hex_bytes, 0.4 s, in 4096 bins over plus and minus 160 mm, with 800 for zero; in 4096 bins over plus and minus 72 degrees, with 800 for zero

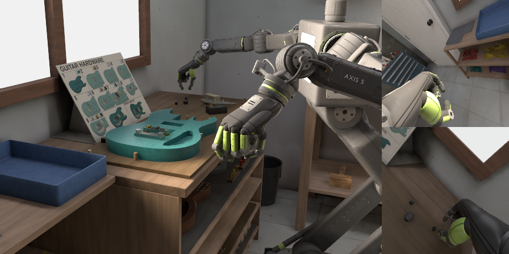R -18 421 2048, 0 100 -1, -99 0 15, 10, tips 15 29 124, 15 65 126, 7 44 74, -10 40 66, -21 39 60. L 99 309 782, 0 100 0, 92 0 38, 11, tips 17 -28 106, 17 -65 108, 7 -44 74, -10 -40 66, -21 -39 59. Base. Camera 496, 0 29 96, 100 -1 0

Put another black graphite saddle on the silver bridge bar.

8087F29958017FF7B8E378008008008008008008008008008008008008008008007FC800802800800800E17800800800800800800800800800800800800800800800800800800
